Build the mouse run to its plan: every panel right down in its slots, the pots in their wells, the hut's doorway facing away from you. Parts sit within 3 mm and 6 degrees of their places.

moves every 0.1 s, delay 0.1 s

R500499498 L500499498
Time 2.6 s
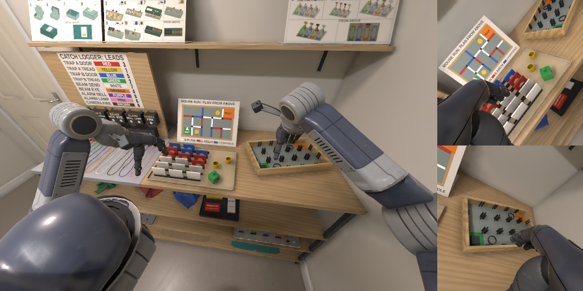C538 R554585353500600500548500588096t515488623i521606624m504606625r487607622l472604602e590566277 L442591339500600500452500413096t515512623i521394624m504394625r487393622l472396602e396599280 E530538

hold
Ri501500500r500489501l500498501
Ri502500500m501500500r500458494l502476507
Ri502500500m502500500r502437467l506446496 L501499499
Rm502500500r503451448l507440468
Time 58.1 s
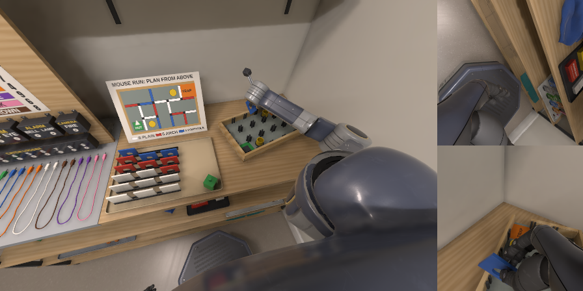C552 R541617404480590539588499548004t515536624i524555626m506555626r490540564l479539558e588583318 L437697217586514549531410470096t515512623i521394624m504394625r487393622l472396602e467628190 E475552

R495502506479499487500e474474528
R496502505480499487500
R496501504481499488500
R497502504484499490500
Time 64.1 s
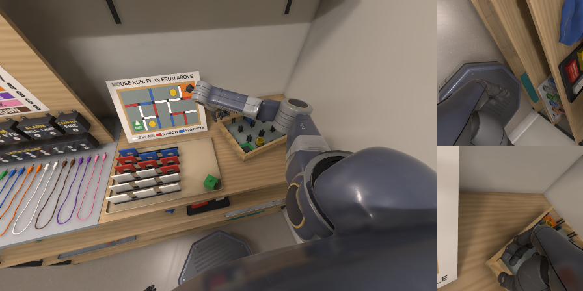C552 R490627385494600503558501582017t515531625i524563626m506563626r490540566l478539560e552577336 L437697217586514549531410470096t515512623i521394624m504394625r487393622l472396602e467627190 E475552

R442499476500485503500e468500503
R442499476501486503500e467501501
R443499476501486502500e464499500
R442499477501485503500e464499498
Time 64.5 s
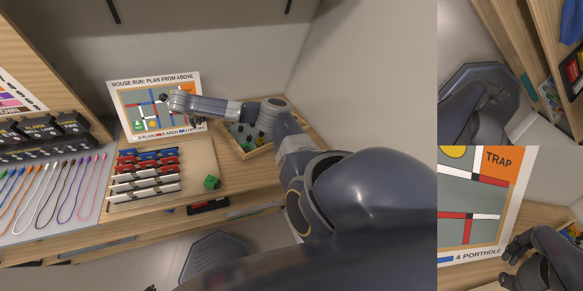C552 R465627374491600502538502592017t515531625i524563626m506563626r490540566l478539560e537577336 L437697217586514549531410470096t515512623i521394624m504394625r487393622l472396602e467627190 E475552

R442499477501485503500e463498496
R443500476501486503500e462500493
R443500476501486503500e462499491
R442499477501485503500e463496489
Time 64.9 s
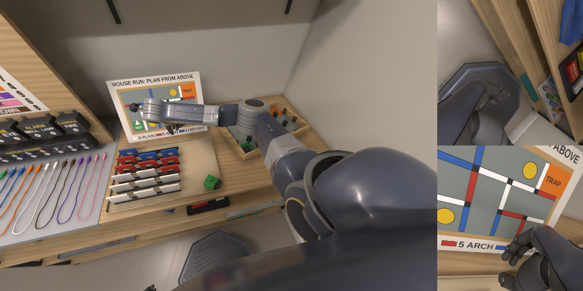C552 R439627364486599501517502599017t515531625i524563626m506563626r490540566l478539560e520576333 L437697217586514549531410470096t515512623i521394624m504394625r487393622l472396602e467627190 E475552

R442498477501485503500e461496486
R443499477501485503500e461497483
R443499477501486503500e461497479
R444499478501486504500e461498476
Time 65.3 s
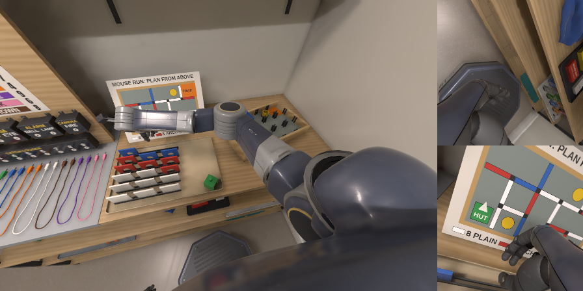C552 R413627353483599498494501600017t515531625i524563626m506563626r490540566l478539560e503575325 L437697217586514549531410470096t515512623i521394624m504394625r487393622l472396602e467627190 E475552

R449505479501487503500e464500473
R458510483501489503500e468501474
R472511489501493502500
R487510495500496502500
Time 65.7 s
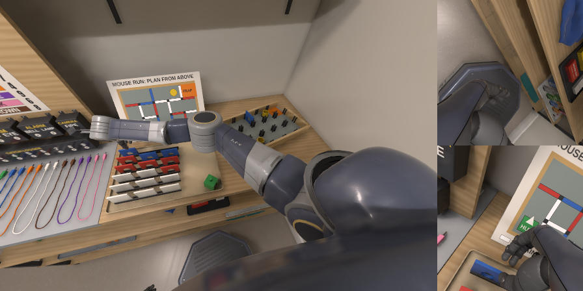C552 R395630346481598496478500598017t515531625i524563626m506563626r490540566l478539560e490575314 L437697217586514549531410470096t515512623i521394624m504394625r487393622l472396602e468627190 E475552

R497506498
R501501500
hold
hold
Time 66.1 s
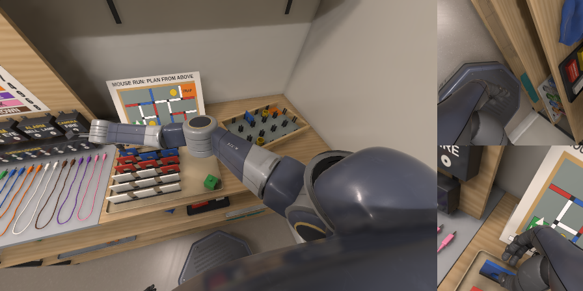C552 R393632345480598495477500597017t515531625i524563626m506563626r490540566l478539560e489576313 L437697217586514549531410470096t515512623i521394624m504394625r487393622l472396602e468627190 E475552

hold
hold
R502499500
R503500501
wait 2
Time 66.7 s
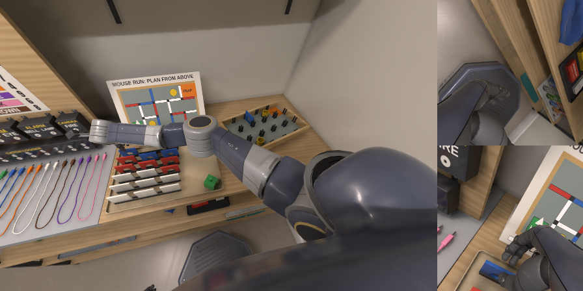C552 R393632346480598495477500597017t515531625i524563626m506563626r490540566l478539560e489576313 L437697217586514549531410470096t515512623i521394624m504394625r487393622l472396602e468627190 E475552

hold
R501508498t500506500i500494500m500494500
R501516498
R501516499t500506499i500493499m500493499
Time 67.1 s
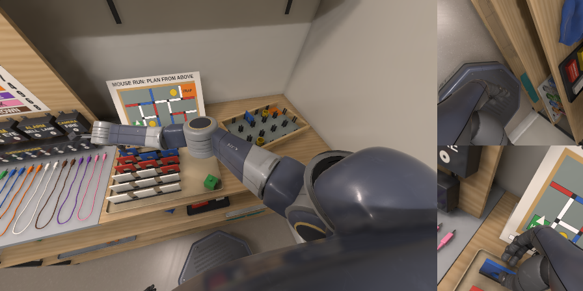C552 R393636345480598495477500597008t515535625i524558626m506558626r490540566l478539560e489577312 L437697217586514549531410470096t515512623i521394624m504394625r487393622l472396602e468627190 E475552

R502511500t500506499i500493499m500493499
Rt500505500
R502501499t500502499i499500499m500499499
Rr500500499l501500499
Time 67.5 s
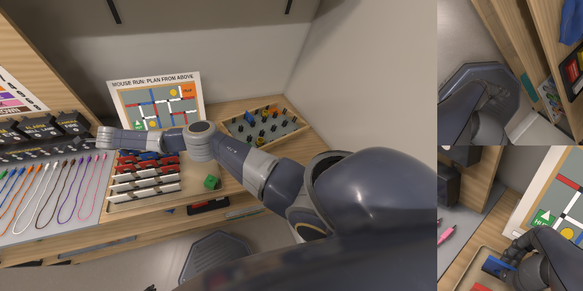C552 R393639345479598495477500597003t515536625i524554625m506555626r490540566l478539560e488579312 L437697217586514549531410470096t515512623i521394624m504394625r487393622l472396602e467627190 E475552

R501499500i499501500r500500498
R501491500l500500498
R502480499
R502464499
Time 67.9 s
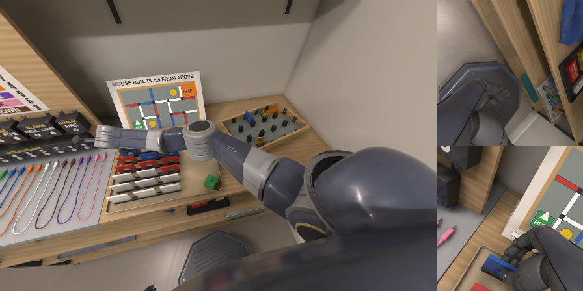C552 R393635345480598495477500597004t515537624i523556626m506556625r490540564l479539558e489577312 L437697217586514549531410470096t515512623i521394624m504394625r487393622l472396602e468627190 E475552

R503455500
R510460502500499500500e509483514
R522473506e521489522
R539487512500498500500e538499531
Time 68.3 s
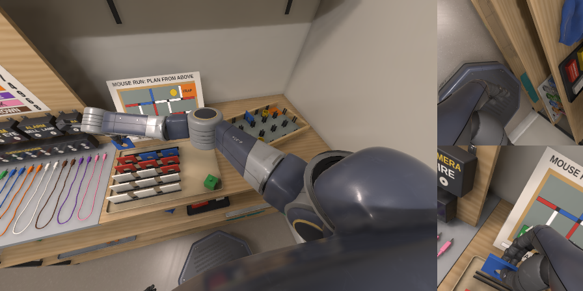C552 R398619347480598495476500597004t515537624i523556626m506556625r490540564l478539557e494571320 L437697217586514549531410470096t515512623i521394624m504394625r487393622l472396602e468627190 E475552

R552495516500497500500e552506534
R561499518499497500500e560509531
R564500519499496500500e563509525
R565501519500496500500e565509518
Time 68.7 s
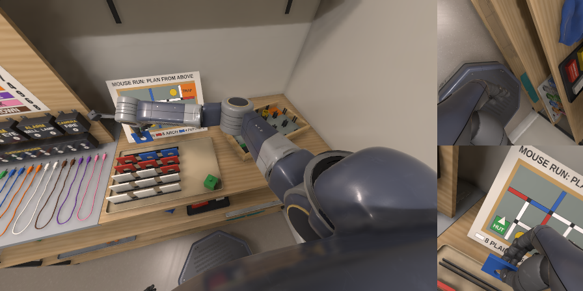C552 R422618354480598494472500596004t515537624i523556626m506556625r490540564l478539557e519574333 L437697217586514549531410470096t515512623i521394624m504394625r487393622l472396602e467627190 E475552

R564500518500496499500e564508511
R564500518499496499500e563506505
R564500519499497500500e563506499
R564500519500497500500e561506493
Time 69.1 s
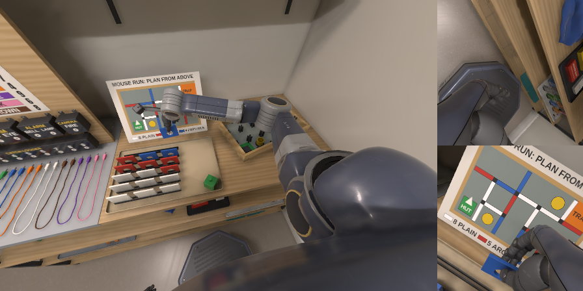C552 R450618363480598493467500594004t515537624i523556626m506556625r490540564l478539557e548577336 L437697217586514549531410470096t515512623i521394624m504394625r487393622l472396602e467627190 E475552

R564500519500496500500e559506487
R564500519500496500500e555504483
R563500518499497500500e553503479
R563500518499497499500e546503477
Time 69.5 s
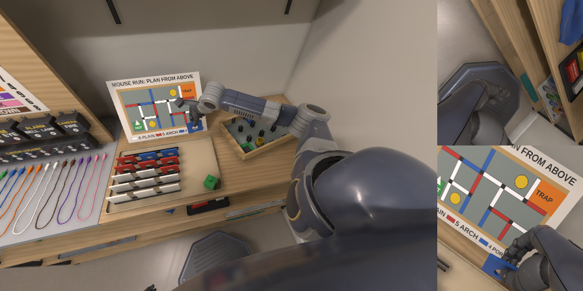C552 R481618373480598492462500592004t515537624i523556626m506556625r490540564l478539557e573579329 L437697217586514549531410470096t515512623i521394624m504394625r487393622l472396602e467627190 E475552

R563499519500497499500e543503474
R562499519500496500500e538503473
R562499518500496500500e533502473
R563499518500497500500e527502475
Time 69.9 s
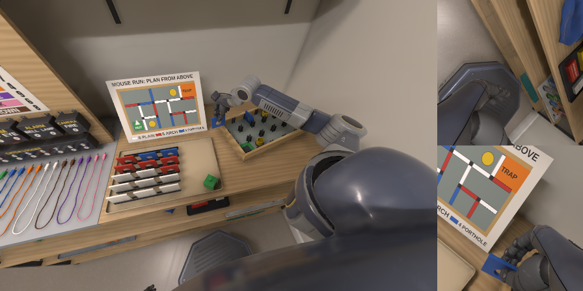C552 R504618381481598491457500590004t515537624i523556626m506556625r490540564l478539557e590581318 L437697217586514549531410470096t515512623i521394624m504394625r487393622l472396602e467627190 E475552

R563500519500497500500e521502478
R559500518500497499500e516501482
R554500516500497499500e511502486
R540501511e506503491
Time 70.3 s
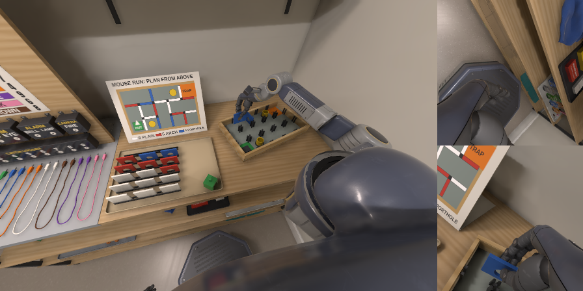C552 R530619390481598490453500588004t515537624i523556626m506556625r490540564l478539557e597582310 L437697217586514549531410471096t515512623i521394624m504394625r487393622l472396602e467628190 E475552

R525501506500498500500e503502495
R510500502e501500499
hold
R500499499
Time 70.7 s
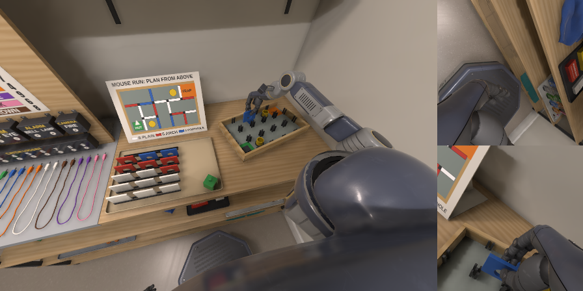C552 R537619392481598490452500588004t515537624i523556626m506556625r490540564l478539557e598582308 L437697217586514549531410470096t515512623i521394624m504394625r487393622l472396602e467628190 E475552

hold
R500499498501500500500
R499500497504499502500
R499501497506498504500
R499502498504499504500
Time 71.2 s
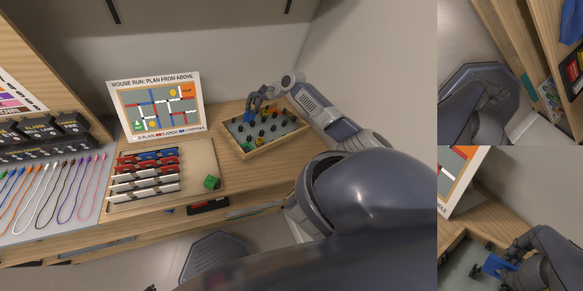C552 R537620392480598493451496587004t515537624i523556626m506556625r490540564l478539557e599585306 L437697217586514549531410471096t515512623i521394624m504394625r487393622l472396602e467627190 E475552

R499503498
R499504499501500499500
R499506499501500498500
R498508498502500497500
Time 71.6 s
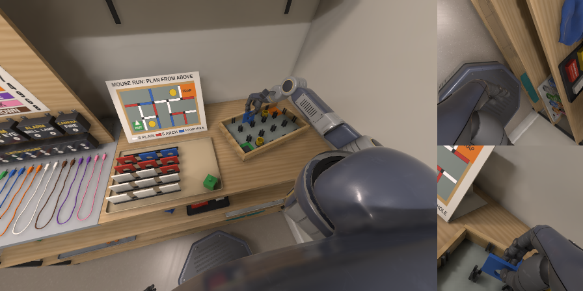C552 R537621392478597496450493586004t515537624i523556626m506556625r490540564l478539557e599587305 L437697217586514549531410471096t515512623i521394624m504394625r487393622l472396602e467628190 E475552

R498508498502500496500
R499504499502500497500
hold
hold
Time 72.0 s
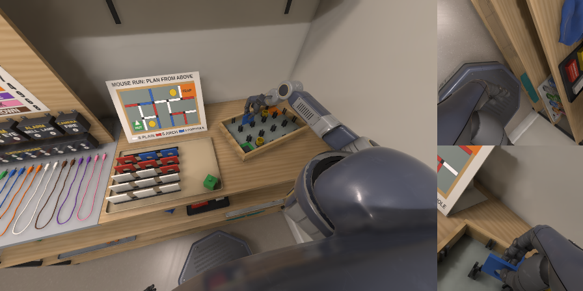C552 R536624392482598498450493586004t515537624i523556626m506556625r490540564l478539557e599587305 L437697217586514549531410471096t515512623i521394624m504394625r487393622l472396602e467628190 E475552

hold
hold
R500499498
R499499498
R499500498
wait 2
